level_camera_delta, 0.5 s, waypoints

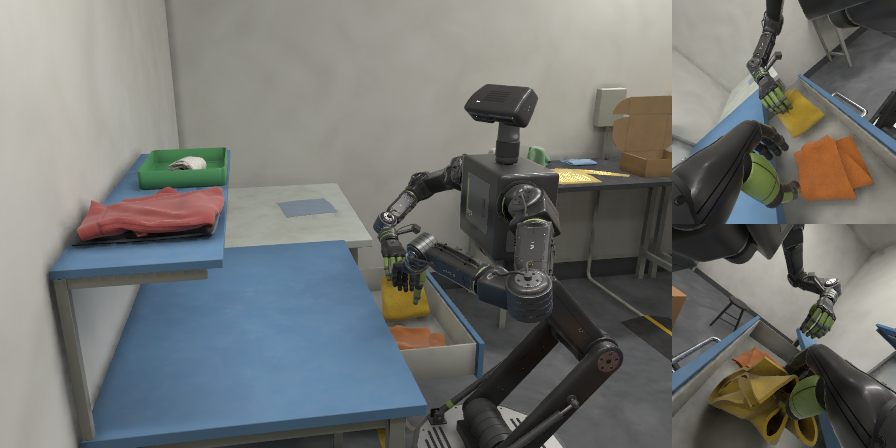R 197 753 1695, 7 91 -42, 13 -42 -90, 7, tips 16 39 123, 21 60 125, 4 62 125, -13 56 122, -28 57 109. L 200 688 1463, -3 99 14, 14 14 -98, 46, tips 15 -16 124, 21 -78 125, 4 -77 126, -13 -78 121, -28 -80 110. Base. Camera 1574, 0 31 95, 100 1 0

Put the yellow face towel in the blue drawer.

R498530515500500500493t501514495i500490496m500495498r500499499 L500499501501500501499t500500500i500501500m500501500r500501500l500501500 B501500500
